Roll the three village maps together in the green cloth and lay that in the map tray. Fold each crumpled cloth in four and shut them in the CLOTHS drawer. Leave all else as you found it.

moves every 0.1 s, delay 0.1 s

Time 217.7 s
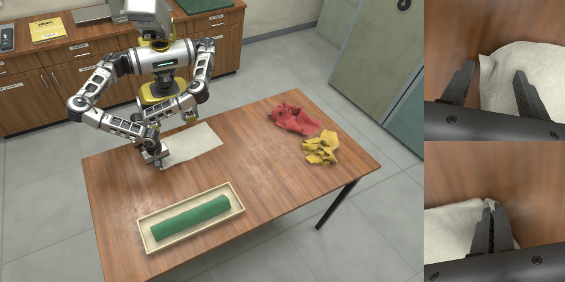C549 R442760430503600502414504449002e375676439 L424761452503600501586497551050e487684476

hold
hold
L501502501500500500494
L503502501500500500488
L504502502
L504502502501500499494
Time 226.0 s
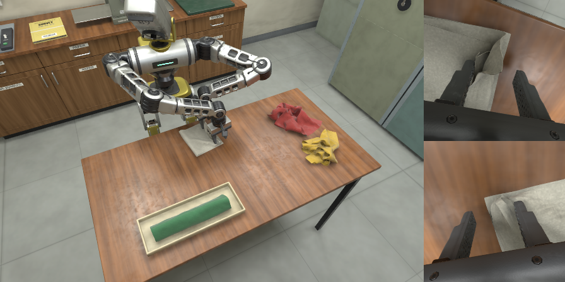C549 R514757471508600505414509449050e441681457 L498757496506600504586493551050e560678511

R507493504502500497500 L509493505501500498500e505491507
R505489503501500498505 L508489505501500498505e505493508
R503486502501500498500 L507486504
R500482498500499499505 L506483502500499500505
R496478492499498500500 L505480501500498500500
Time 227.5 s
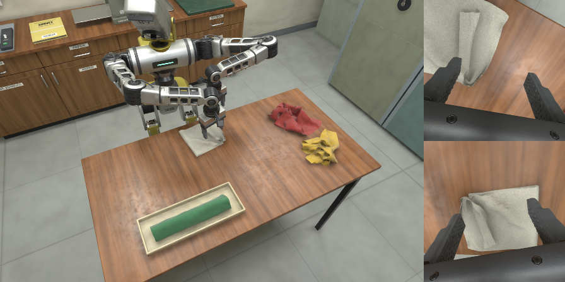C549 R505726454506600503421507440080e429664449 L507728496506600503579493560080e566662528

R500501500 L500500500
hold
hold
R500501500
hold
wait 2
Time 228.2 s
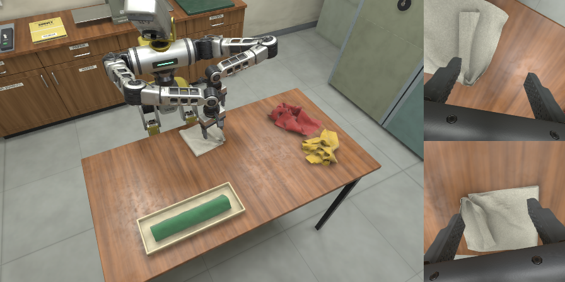C549 R505726454506600503421507440080e430664449 L508728496506600504579493560080e566662528

R497506505500502500480 L490506497500501501480
R494513510500503501460 L478513495500503501460
R491518512500504501500 L470518493499504501500
R490520515500504501481e498502498 L466520492499504501480
R490522516499504501500 L465522492500505502500
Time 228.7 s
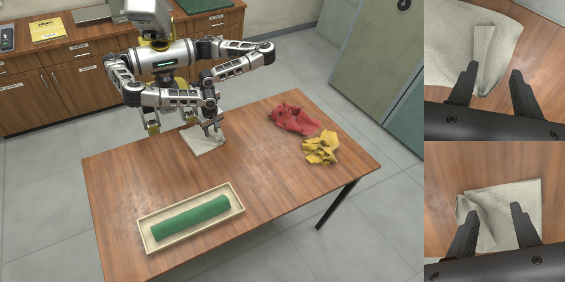C549 R502732458505600503418506444026e428665448 L497735493505600503582494557026e562663517

R491522515499504501480 L467523492499505502481
R492523512500504501500 L475523495499503502500
R494522509500503501500 L483522497500502501500
R497524506 L491522499
R499525504 L497522501500501500500
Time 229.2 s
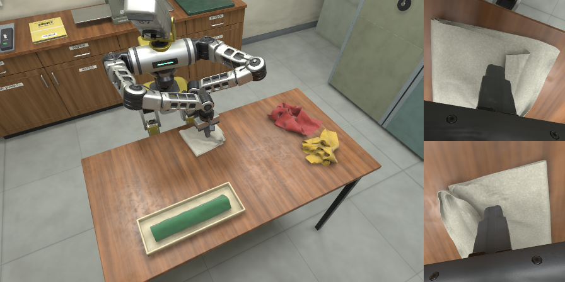C549 R497745465503600502414504449000e428668448 L484747490504600502586496551000e551671499

R499526503 L501522502e497511496
R500525502501500499500 L501521502
R500520502 L500517502500500500500
R502514502500500499500 L502511501500500499500
R505507503500500498500 L505505503501500498500
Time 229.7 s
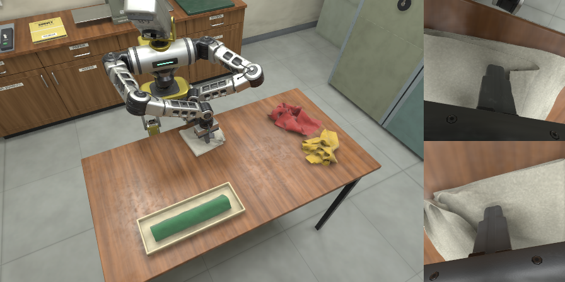C549 R497758467504600503414505449000e430676448 L483758491504600503586495551000e549677496

R509502505501500498500 L509502505501500498500
R513500507502500497500 L513500507501500497500
R517500509502500496500 L517499509502500496500
R518500510502500496500 L519500510502500496500
R518499511502500496500 L518500511502500497500
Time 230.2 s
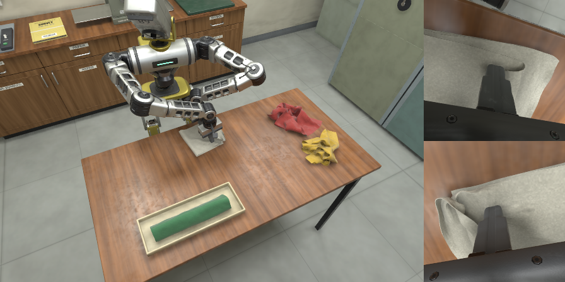C549 R504759470509599505414511449000e433678450 L490759495510599505585489551000e551677499

R518499510502500496500 L517500510503500496500
R517500509502500496500 L517500509503500496500
R516501509503500496500 L516500509502500496500
R516500509503500496500 L516500509502500495500
R514500508502500496500 L514500508502500495500
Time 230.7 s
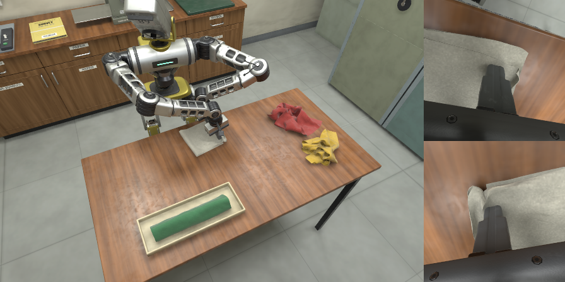C549 R514759476517598510415519450000e437682454 L500759500517598509584481550000e555676504

R512498506502500496500 L512499507502500496500
R511492505502500496500 L511494505502500497500
R509486503501500496500 L509489502502500497500
R507480501501500497500 L507484501502500497500e501485502
R505477499501500498500 L505482500502500497500
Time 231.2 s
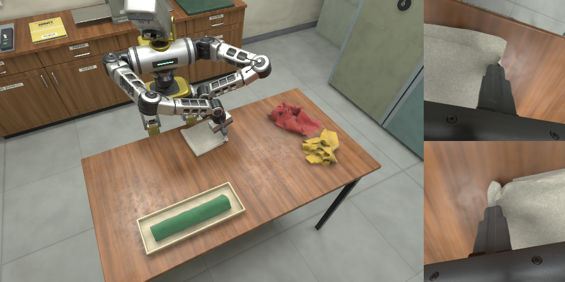C549 R520754479524596513417527451000e439682455 L506755503523596513583473549000e557673507

R498478494500500501500 L498483496500500500500
R489481490498500504500 L490485492498500504500
R479483484497500505500 L481486488497500506500
R471484479497500506500 L473487484496500507500
R464485475496500508500 L467487481496500507500
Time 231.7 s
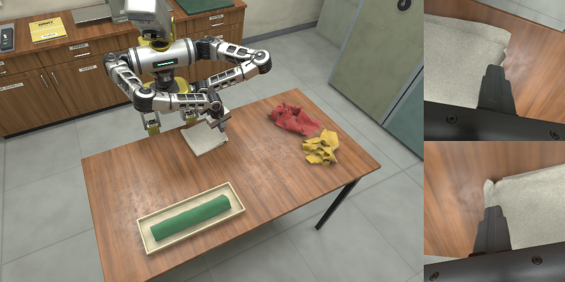C549 R514743473519598510416522450000e436675452 L501747499519598510584479550000e557667507

R461485474496500508500 L465487480496500507500
R462486475496500507500 L466489480496500507500
R464488476497500507500 L468490481496500507500e484495484
R471491480497500506500 L474492485497500506500
R478493486498500504500 L481494489498500504500
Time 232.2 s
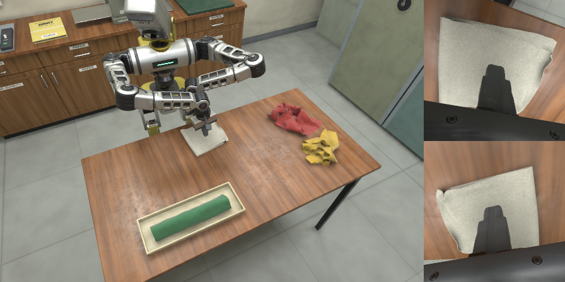C549 R494736459506600503414507449000e422666445 L482740488506600503586493551000e548665497

R488496493499500503500 L490497494
hold
L500500500
hold
hold
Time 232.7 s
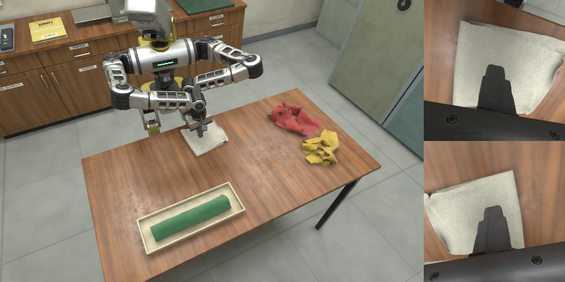C549 R489734457503600502414503449000e418664443 L479739486504600502586496551000e545664494

hold
R499513500 L496510498499500501500
R498527501499500501500 L492521496499500502500
R498536501499500502500 L490527495
R498539501 L489529495499500502500
R497536501499500501500e507515502 L491528496
